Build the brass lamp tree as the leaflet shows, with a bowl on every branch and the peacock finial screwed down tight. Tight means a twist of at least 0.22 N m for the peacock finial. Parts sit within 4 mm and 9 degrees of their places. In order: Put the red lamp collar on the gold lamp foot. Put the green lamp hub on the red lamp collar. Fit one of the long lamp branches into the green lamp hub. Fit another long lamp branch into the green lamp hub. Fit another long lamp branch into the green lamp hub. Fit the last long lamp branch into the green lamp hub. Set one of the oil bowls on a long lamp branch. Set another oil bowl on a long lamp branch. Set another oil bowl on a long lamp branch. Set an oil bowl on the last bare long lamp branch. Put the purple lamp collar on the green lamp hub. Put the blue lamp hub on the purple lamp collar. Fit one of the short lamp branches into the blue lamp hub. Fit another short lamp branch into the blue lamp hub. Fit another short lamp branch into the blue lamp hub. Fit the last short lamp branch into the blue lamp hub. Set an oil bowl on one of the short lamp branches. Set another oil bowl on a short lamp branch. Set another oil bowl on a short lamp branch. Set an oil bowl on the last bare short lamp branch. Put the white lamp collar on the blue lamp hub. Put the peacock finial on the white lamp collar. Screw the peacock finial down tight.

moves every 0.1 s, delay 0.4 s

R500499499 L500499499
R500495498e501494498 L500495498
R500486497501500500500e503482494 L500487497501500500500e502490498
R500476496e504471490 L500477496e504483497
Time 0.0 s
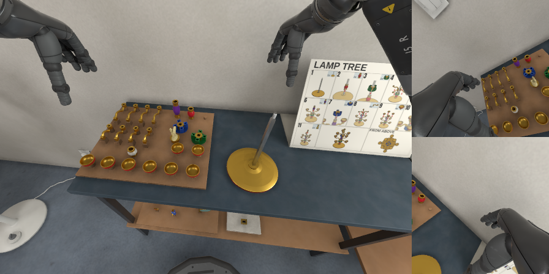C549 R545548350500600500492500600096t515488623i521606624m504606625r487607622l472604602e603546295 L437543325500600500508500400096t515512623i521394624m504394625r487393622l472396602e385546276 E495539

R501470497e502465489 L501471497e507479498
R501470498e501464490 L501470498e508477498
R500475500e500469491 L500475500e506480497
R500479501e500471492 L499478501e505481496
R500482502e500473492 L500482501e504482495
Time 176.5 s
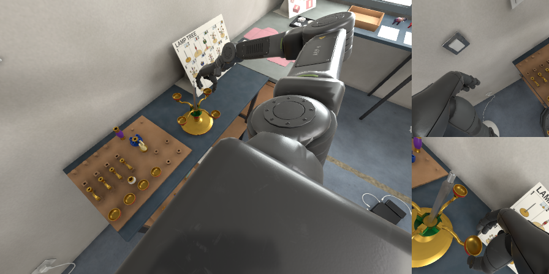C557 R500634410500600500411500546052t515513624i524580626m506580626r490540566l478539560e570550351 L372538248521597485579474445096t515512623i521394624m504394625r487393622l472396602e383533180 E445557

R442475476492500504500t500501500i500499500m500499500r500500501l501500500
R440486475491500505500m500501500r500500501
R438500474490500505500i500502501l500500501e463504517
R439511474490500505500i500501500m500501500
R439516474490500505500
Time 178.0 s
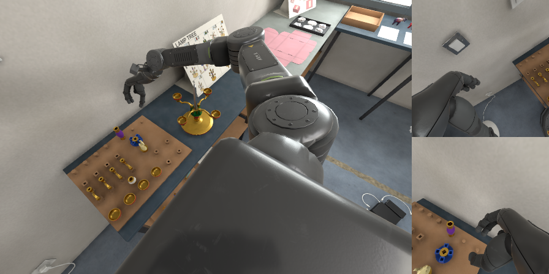C557 R422629376481590460411501546040t515519624i524574625m506574625r490540566l479539560e524563362 L372538248521597485579474445096t515512623i521394624m504394625r487393622l472396602e384533180 E445557

R492515493
R498508497
hold
R501499499
R501499499
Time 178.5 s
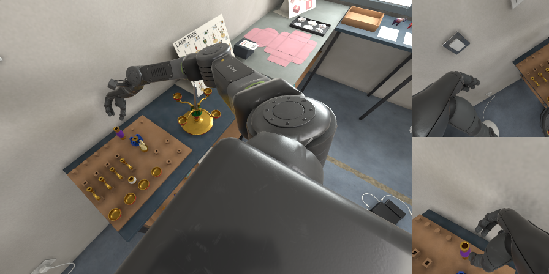C557 R403638367478587455411501546040t515519624i524574625m506574625r490540566l479539560e506571357 L372538248521597485579474445096t515512623i521394624m504394625r487393622l472396602e384533180 E445557

hold
hold
hold
R502498500
hold
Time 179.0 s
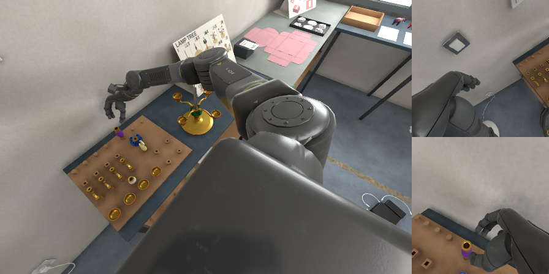C557 R402640367477587456411500546040t515519624i524574625m506574625r490540566l479539560e505572356 L372538248521597485579474445096t515512623i521394624m504394625r487393622l472396602e384533180 E445557

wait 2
R498503495
R496507491
R494513486
R493516485
R495519487
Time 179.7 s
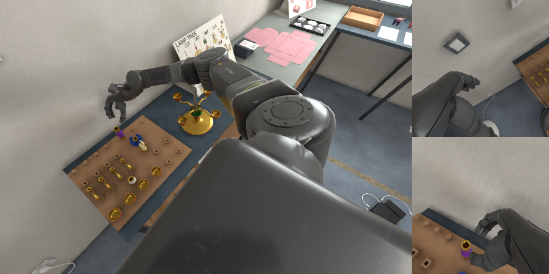C557 R402640367477587456411500546040t515519624i524574625m506574625r490540566l479539560e505572356 L372538248521597485579474445096t515512623i521394624m504394625r487393622l472396602e384533180 E445557

R497518492t500503500i500498500m500498500
R500514498t500506500i500495500m500496500
R501510499m500496500
R501505500t500505500i500495500m500496500
R501502499t500504500i500495500m500496500
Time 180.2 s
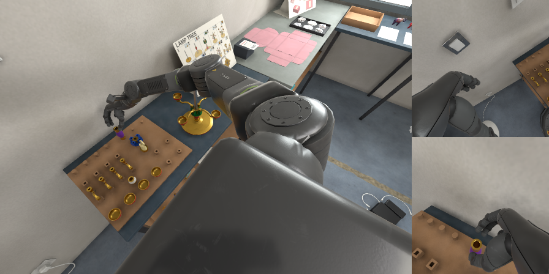C557 R399648361477587456411500546040t515520624i524574625m506574625r490540566l479539560e502576354 L372538248521597485579474445096t515512623i521394624m504394625r487393622l472396602e384533180 E445557

Rt500504500i500496500m500496500
Rt499504500i500495500m500496500
Rt499504500i500495500m500496500
Rt500499500i500498500m500495500
Rt501507498i499498499m500498499r500500499l500500499
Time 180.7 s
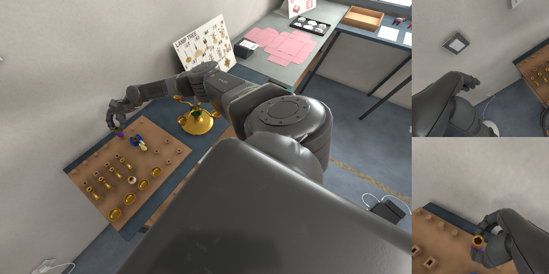C557 R399652361477587456411500546024t516527625i524566625m506567625r490540566l479539560e501580352 L372538248521597485579474445096t515512623i521394624m504394625r487393622l472396602e384533180 E445557

Rt502516495i499495498m500495498r500500497l500500497
Rt502522492i499492497m499493496
R501497499t502519493i499491497m499492496r500500497l501500497
R500492499t502519494i498489497m499491496r500500497
R500486499l501501498
